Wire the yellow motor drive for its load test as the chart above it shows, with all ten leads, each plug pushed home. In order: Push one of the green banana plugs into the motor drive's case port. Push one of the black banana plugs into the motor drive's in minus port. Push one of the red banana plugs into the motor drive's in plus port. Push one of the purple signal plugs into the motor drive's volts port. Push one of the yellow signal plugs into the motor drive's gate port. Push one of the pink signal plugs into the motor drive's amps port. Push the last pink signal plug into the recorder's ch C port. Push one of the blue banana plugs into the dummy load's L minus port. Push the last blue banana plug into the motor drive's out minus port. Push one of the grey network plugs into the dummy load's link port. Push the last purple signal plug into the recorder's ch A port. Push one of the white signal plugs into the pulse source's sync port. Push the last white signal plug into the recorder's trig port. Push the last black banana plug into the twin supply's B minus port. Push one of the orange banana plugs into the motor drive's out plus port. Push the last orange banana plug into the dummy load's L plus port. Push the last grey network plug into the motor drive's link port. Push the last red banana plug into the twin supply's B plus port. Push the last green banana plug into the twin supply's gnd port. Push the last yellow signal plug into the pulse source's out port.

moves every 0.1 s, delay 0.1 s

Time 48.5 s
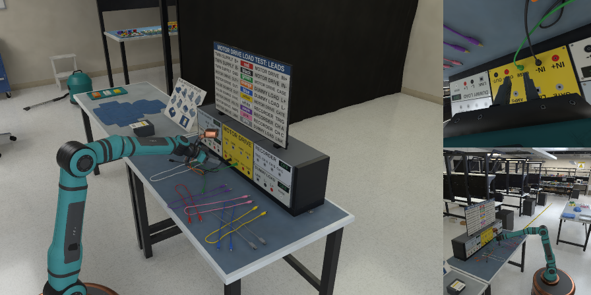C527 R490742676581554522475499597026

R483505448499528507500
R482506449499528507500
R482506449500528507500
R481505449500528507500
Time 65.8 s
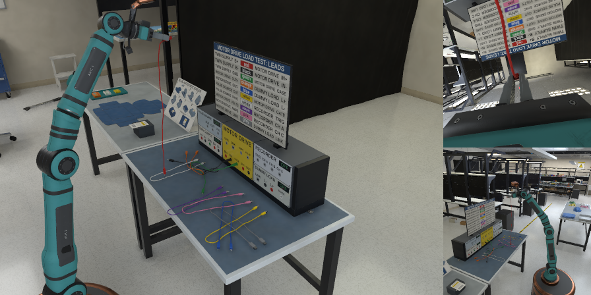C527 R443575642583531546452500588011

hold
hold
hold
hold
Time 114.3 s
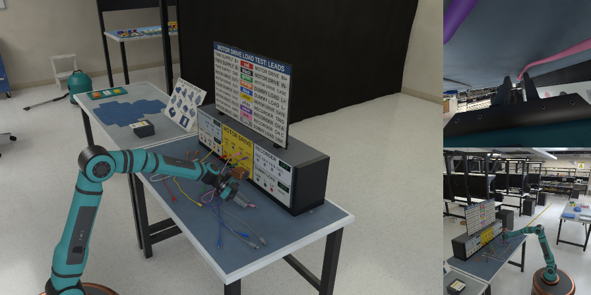C527 R525767615577557472535500594026

R503486498503503508500
R506478495505504513500
R508472494507506517500
R509469494508506518500
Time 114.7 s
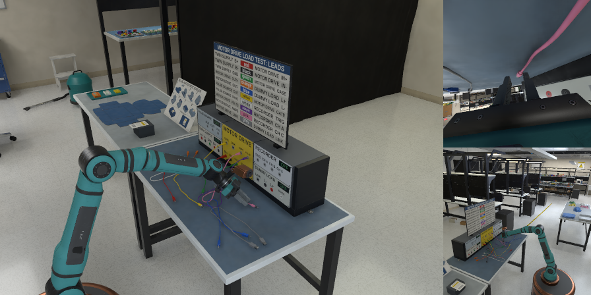C527 R526763615571565471538500593026

R509469495509506518500
R507474497508505516500
R505479497506504512500
R503486498504502508500
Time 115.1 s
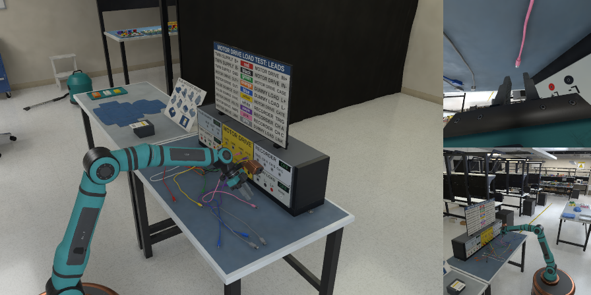C527 R529756613557577473543500590026

hold
hold
hold
hold
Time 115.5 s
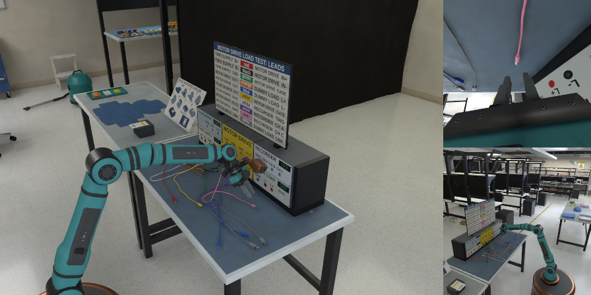C527 R530753613551582475544500590026

hold
R501503500499504497512
R503508500498509495500
R505515500496515493500
R507520500494519491500
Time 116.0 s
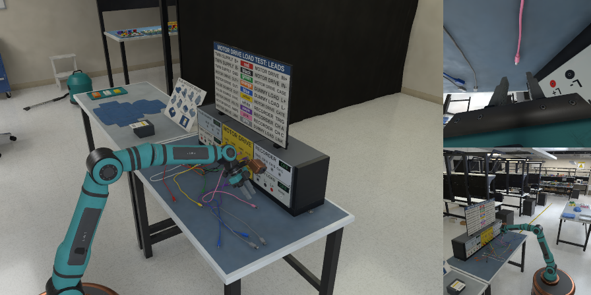C527 R531754613552580472549500587038

R507523500493521491500
R507524500492520491500
R505525499494515493500
R503525499496510496500
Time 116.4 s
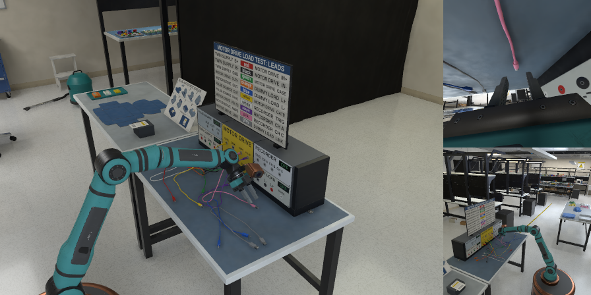C527 R533761613551573456566500575038

R501519499498505498500
hold
R499504500
R499501500500500500462
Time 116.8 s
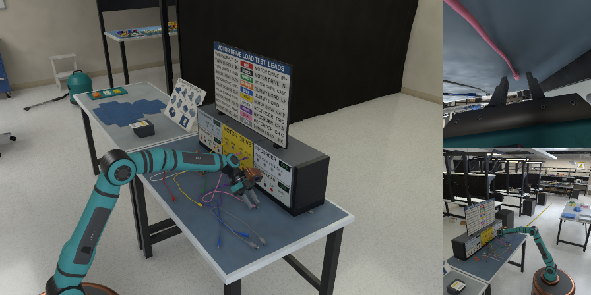C527 R534767612550571451570500571038

hold
R499499500
hold
hold
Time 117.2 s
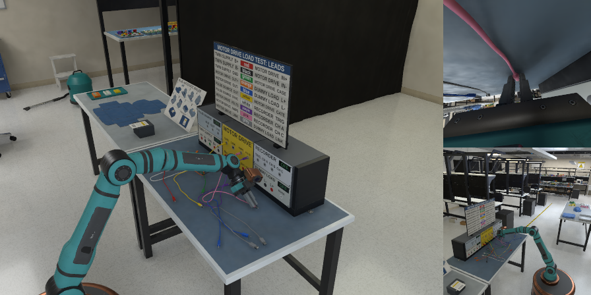C527 R534767612550571451570500571011

hold
R499484500
R499469500
R500449499500497500500
R501435498500494500500
R503426496500489499500
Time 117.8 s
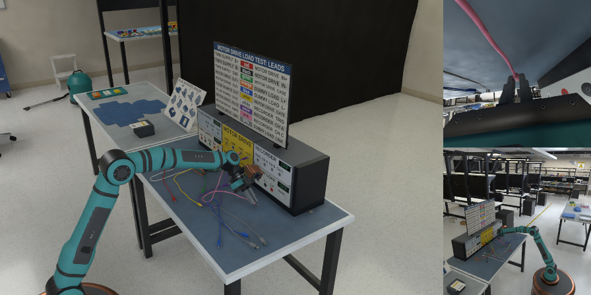C527 R534763612550571451570500571011

R504423495500485499500
R506433494500480499500
R507446493500477499500
R508463492500475499500
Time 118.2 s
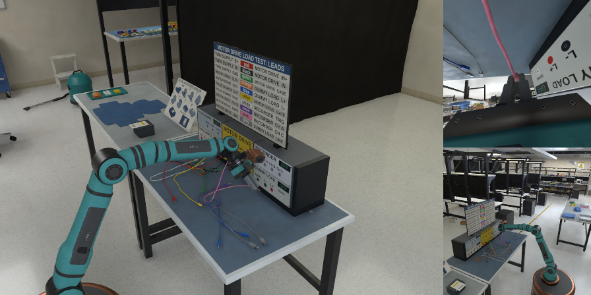C527 R535739611557571458560500580011

R508476492500474499500
R507484493500473499500
R507488493500473499500
R507490493501473499500
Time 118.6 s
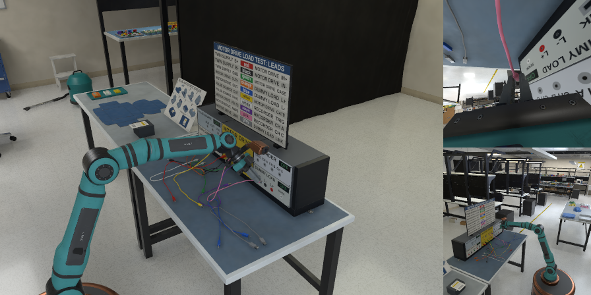C527 R538730609566571474536501593011

R506490493501473499500
R506490493501473499500
R505490493501472499500
R505490493500473499500
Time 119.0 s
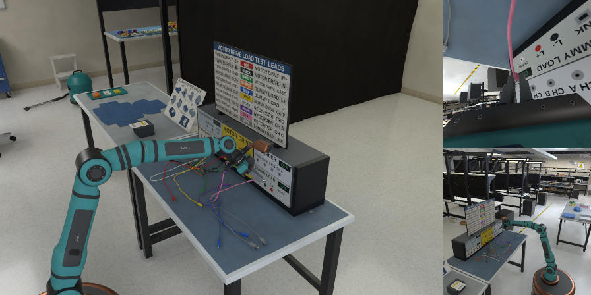C527 R540728607571571494509500600011

R505490493500473499500
R505490493501473499500
R505488493501473500500
R504484493501473500500
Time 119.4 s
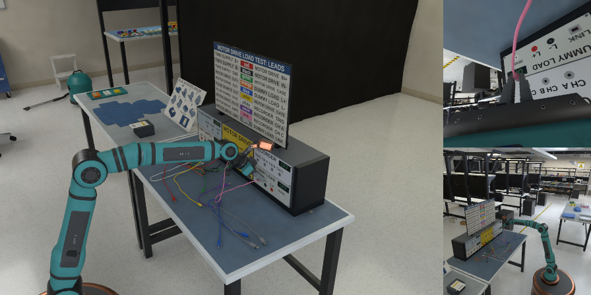C527 R542725605570570514480501598011

R506482495501474499500
R515490503500478499500
R525501511500484499500
R531507517
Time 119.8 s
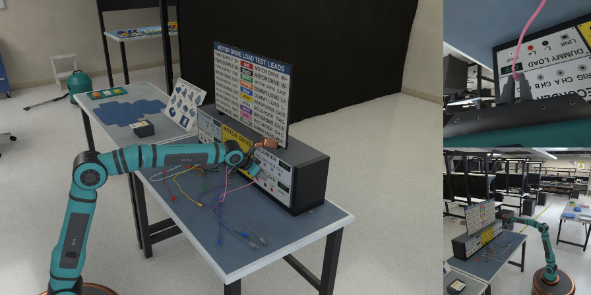C527 R544722603564570530457500590011

R530509518
R523504514501498500500
R517500511
R514499509
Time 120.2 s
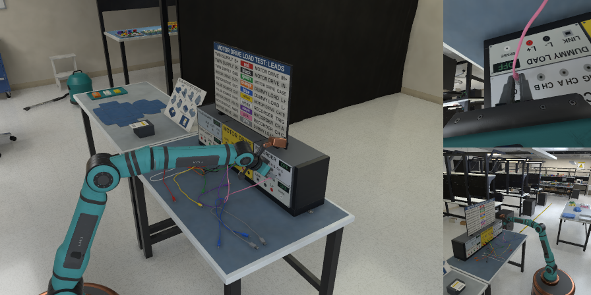C527 R554724608561570537448500585011

R511498507
R507498505
hold
R503499503
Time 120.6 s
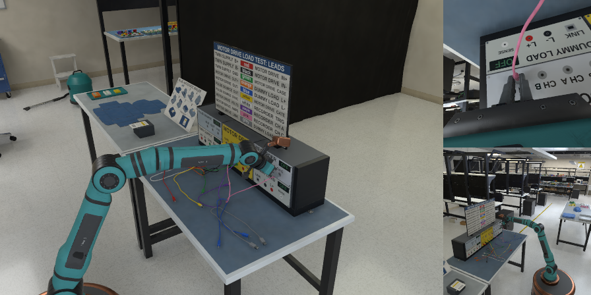C527 R557724610560571538447499585011

hold
hold
R505499504
R508499505
R508499505
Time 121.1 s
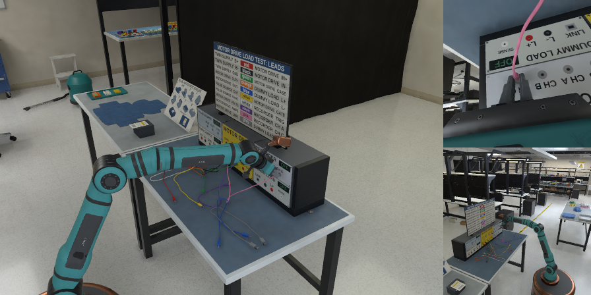C527 R557724611560571537447499585011

hold
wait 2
R502499502
R500498501500500498527
R500498500
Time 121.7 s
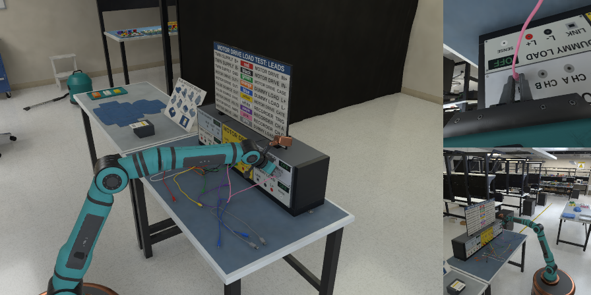C527 R558724611559571537447499585011

hold
hold
R495495498
R489487494
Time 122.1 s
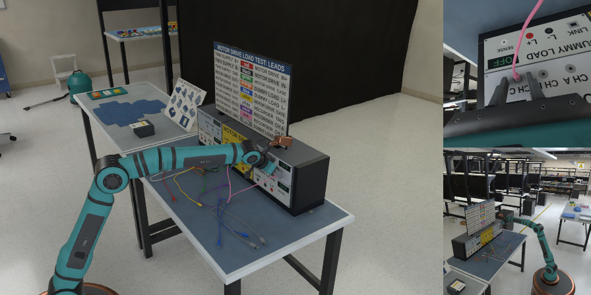C527 R559724612560571537447500585038

R479478488500501500488
R465470478500503500500
R454470468500507500500
R449484460499513502500
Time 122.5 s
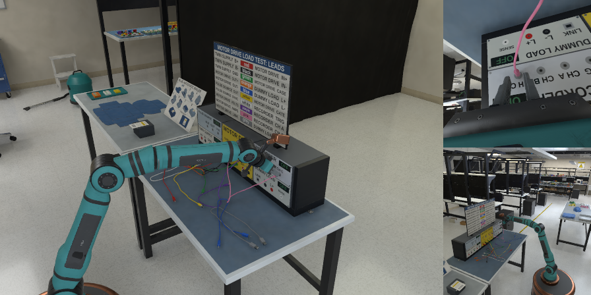C527 R555719609561570537448500585026

R450498456499518503500
R458508458498523504500
R466511461498525504500
R473510464498527504500
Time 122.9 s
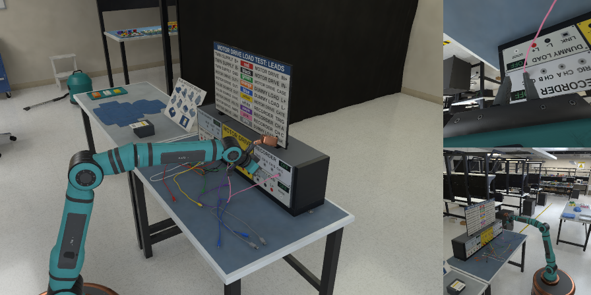C527 R540717596564572527462499592026

R476509465498527505500
R478509466499528505500
R478509466499528505500
R478510467499528505500
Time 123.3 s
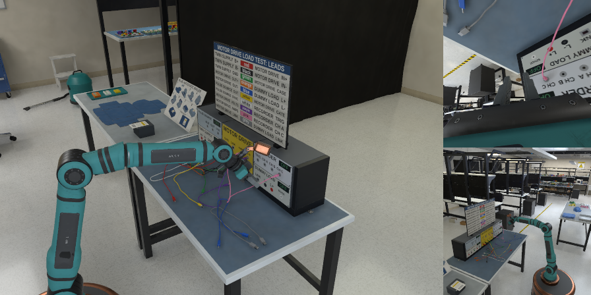C527 R533720585565575508489499599026

R477509467499528505500
R477511467500528505500
R477517467500528504500
R477532469500526504500
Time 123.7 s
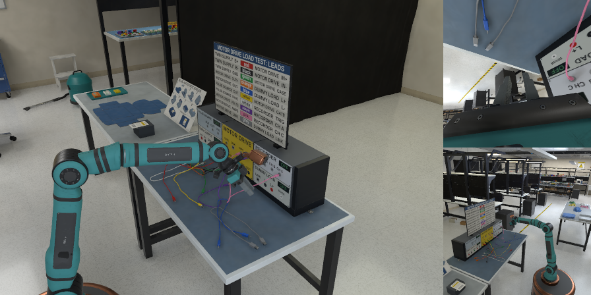C527 R527723576562578492514499599026

R478548472500524504500
R480560477500519504500
R484564482500515503500
R489557488
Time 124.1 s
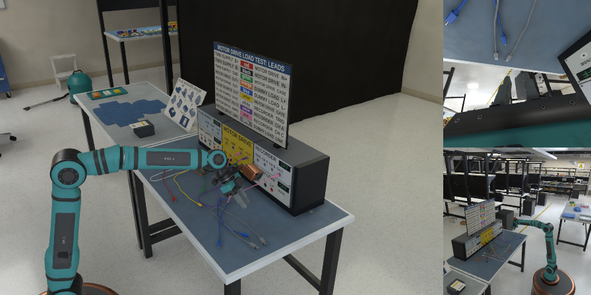C527 R520735566553581476542499591026

R493545493500506501500
R495528497
R497514499
hold
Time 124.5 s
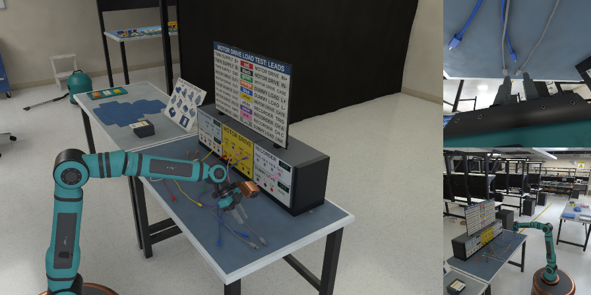C527 R518750563550582472549500587026

hold
hold
hold
R500502500498499496500
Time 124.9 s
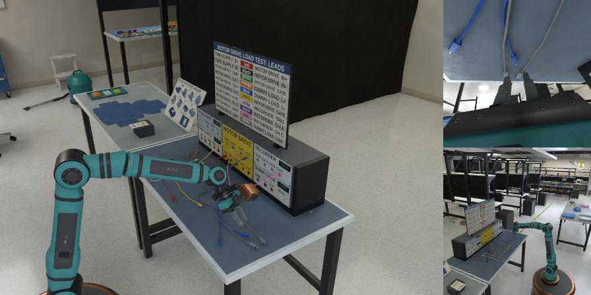C527 R517753563550582471550500587026

R500507499495499492500
R501514498492499486500
R502519497489500482500
R502522498488499480500
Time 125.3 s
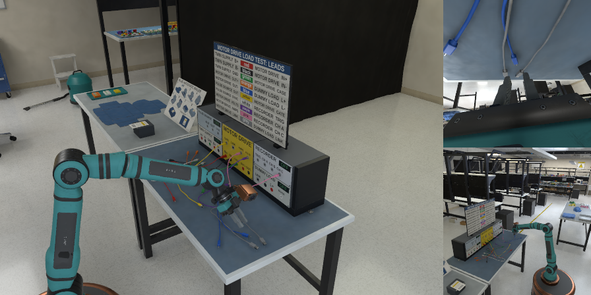C527 R518755562556576468550500587026

R502523499489499480500
R501525500492499485500
R500524501495499490500
R500518501
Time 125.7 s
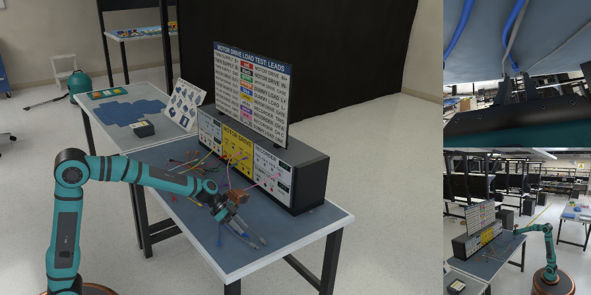C527 R519762561569561461549500587026

R499510500
hold
R498501500500500500474
hold
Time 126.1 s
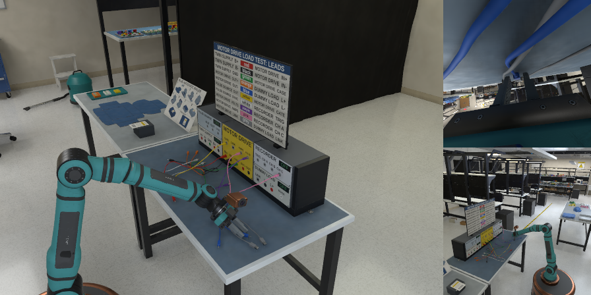C527 R519767562572557460549500587025

R499499500
hold
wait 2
R499485500
R499469501500499500500
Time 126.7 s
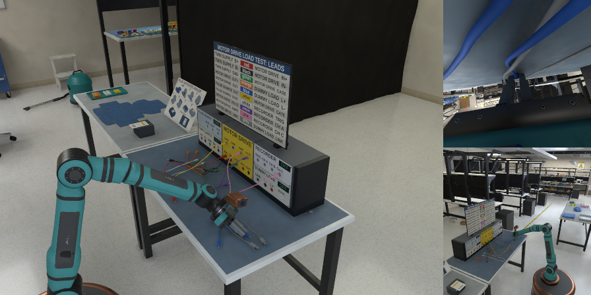C527 R519767562571558460549500587011

R498448504500497500500
R497433508500495500500
R496425513500492499500
R495425519500488499500
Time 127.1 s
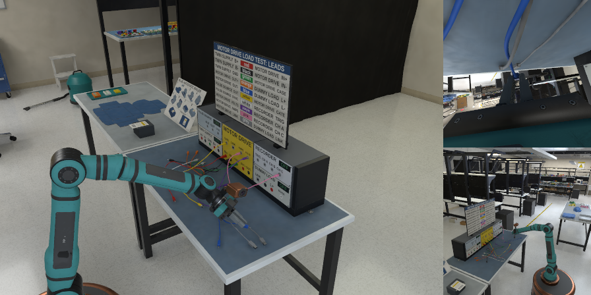C527 R519753563572558462546500589011

R493434526500483499500
R491447533500478499500
R490465538500475499500
R489479541501473499500
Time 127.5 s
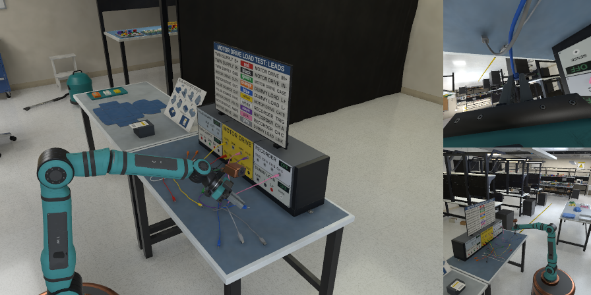C527 R517735569577558473533501594011

R488489542501472499500
R488494543501472499500
R487495543501472499500
R487496543501472500500
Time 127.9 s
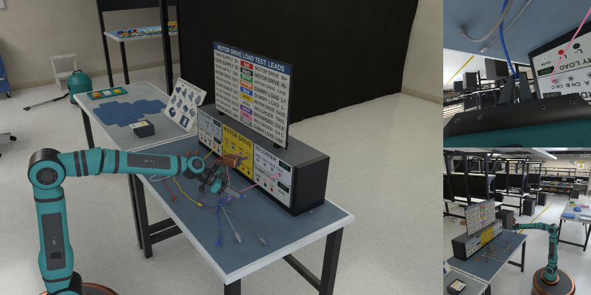C527 R514730583582557498502500600011

R487497541501472500500
R487496540501473500500
R487494538501474499500
R487491537501475499500
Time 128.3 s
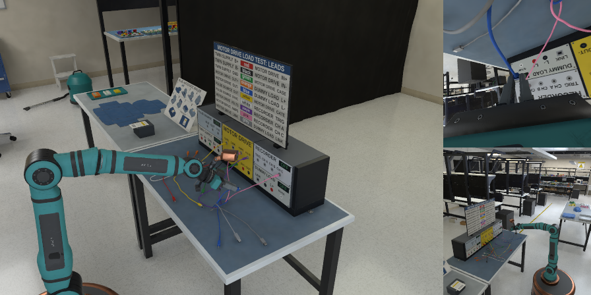C527 R510729596579557521474500597011

R494494539501477499500
R507501541501480499500
R523514543501485500500
R538527541
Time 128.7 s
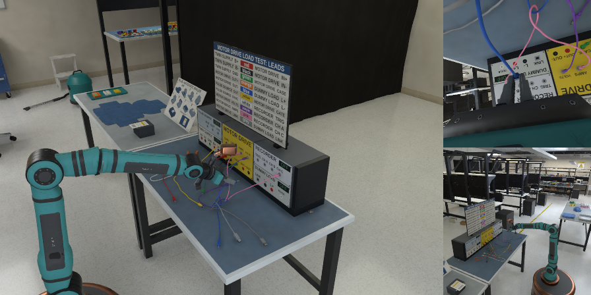C527 R509728607573557539453500588011

R548537538
R552542535
R553543533500499499500
R551541531
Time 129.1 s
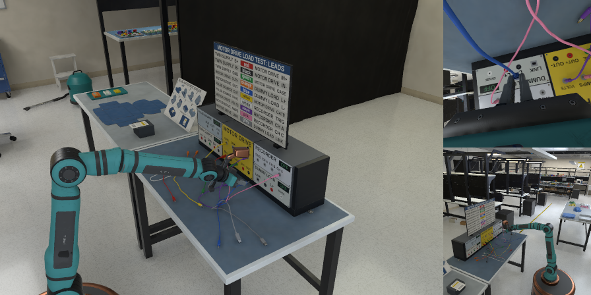C527 R523739619570557543448500585011

R546535528
R538524524
R527513518
hold
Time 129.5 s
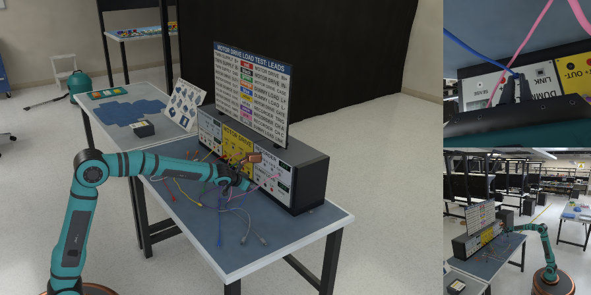C527 R537750627570557543447500585011

R506501505
hold
hold
hold
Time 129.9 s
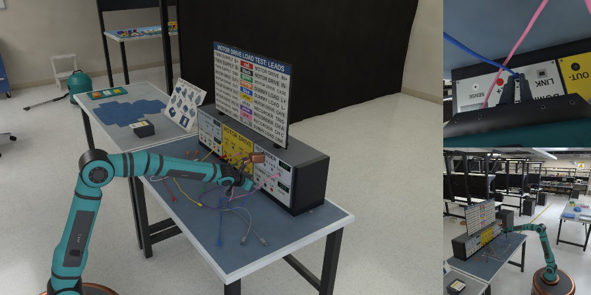C527 R540751629570556543447500585011

hold
R502498501
R504498503
R507498504
R507499505
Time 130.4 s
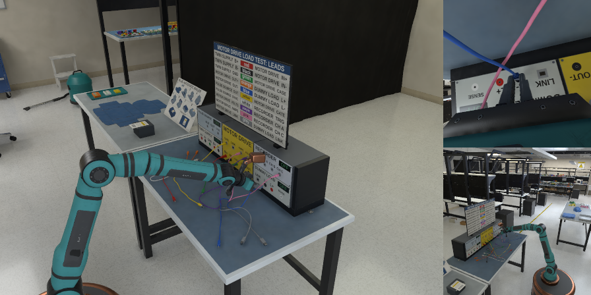C527 R541751630570557543447500585011

R507498505
R506498505
hold
hold
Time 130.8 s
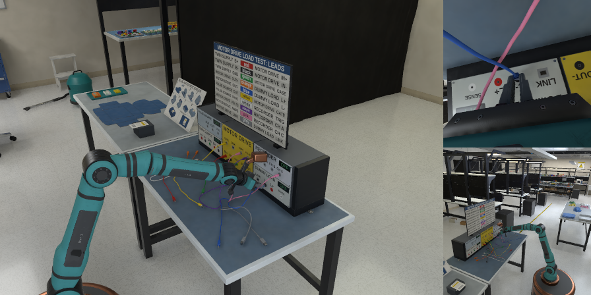C527 R543751631570557543447500585011

hold
hold
R503499502
R506499504
R509499506
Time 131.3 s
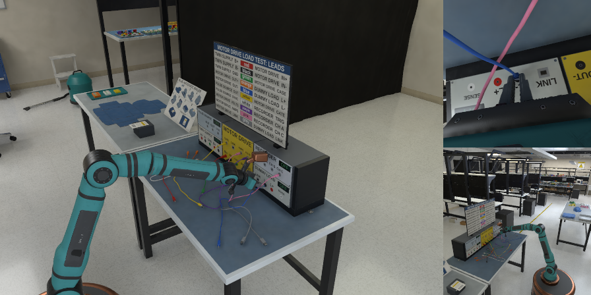C527 R543751631570557543447500585011

R510499506
R509499506
hold
hold
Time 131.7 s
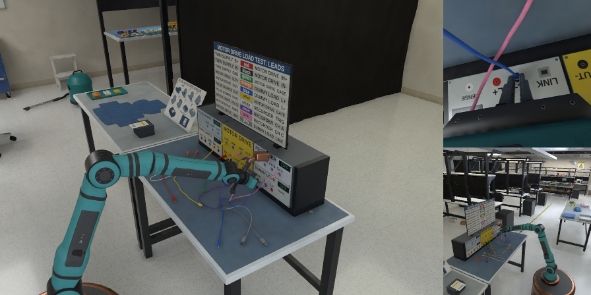C527 R545751632569558543447500585011

hold
R503499502
R501498501501500498515
R500498501
hold
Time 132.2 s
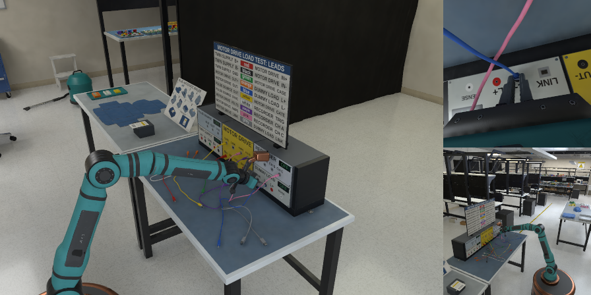C527 R545751632569558543447500585011

hold
R495495497
R488490493
R477482486
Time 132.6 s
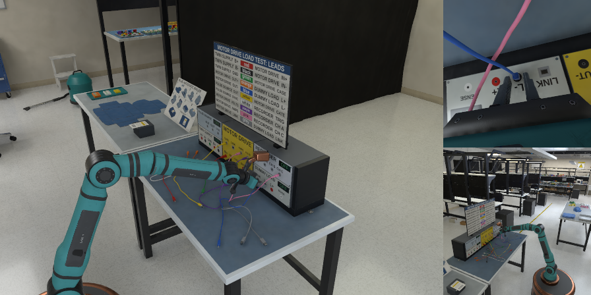C527 R545751633570557543447500585026

R464470479
R453460473
R447454469
R445452467
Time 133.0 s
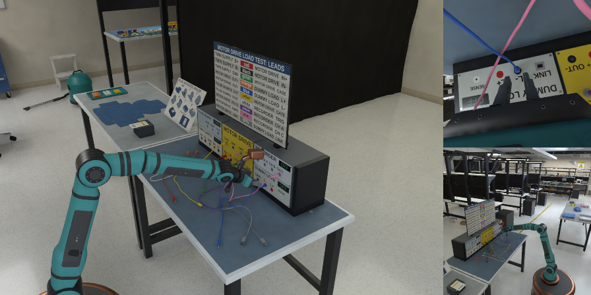C527 R539746628570556543447500585026

R445452465500502501500
R446456464499505501500
R456468464499512502500
R466482465498517503500
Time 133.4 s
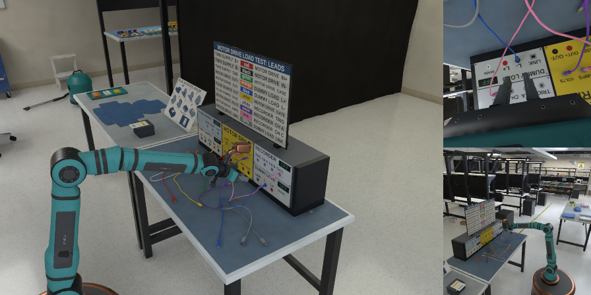C527 R521730617571556543449500586026

R479495467498522504500
R487504469498525504500
R491508471499527504500
R493510471499528504500
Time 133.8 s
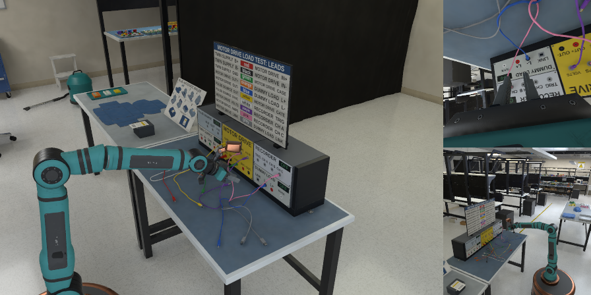C527 R512727606575560528466500594026

R493509471499528503500
R493509471499529503500
R492509472499528503500
R492510472499528504500
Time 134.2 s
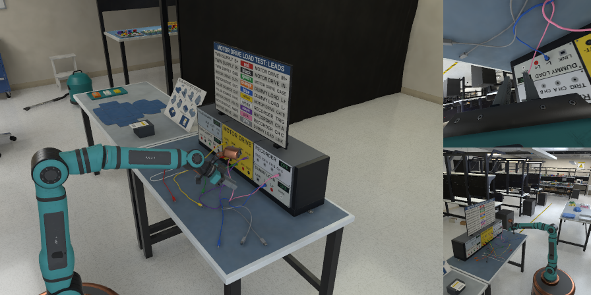C527 R510730598577563505494499600026

R491511472500528504500
R491511472500528504500
R490511473501528504500
R490512473501528504500
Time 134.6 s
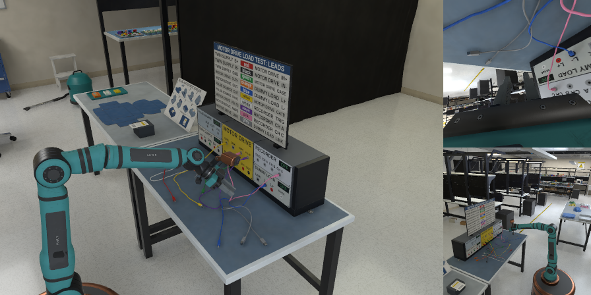C527 R508734589573566484522499597026

R490512473501528505500
R490512474501528505500
R489512474501528504500
R489512475502528504500
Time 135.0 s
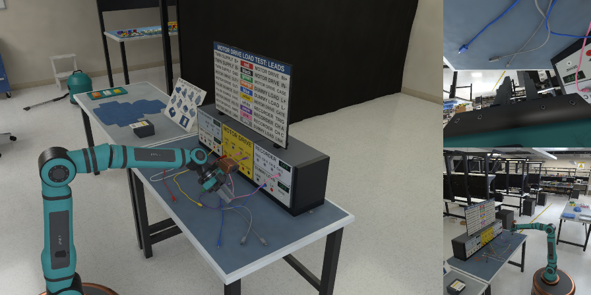C527 R505737582564569468546499589026

R488512475502528504500
R488512475503528504500
R488512475503528504500
R488512476503528503500
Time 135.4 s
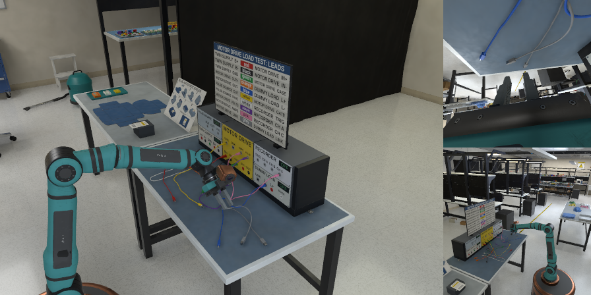C527 R502741573548573451572499569026

R488512476503528503500
R488512476503528503500
R488512477503528503500
R488512477504527502500
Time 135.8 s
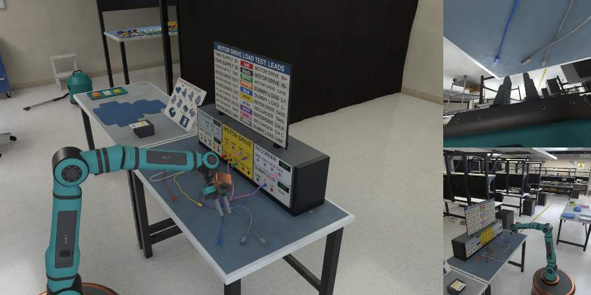C527 R498745566530576443589499546026

R488511478504527502500
R488511478504527501500
R488511479504527501500
R489511480504526501500
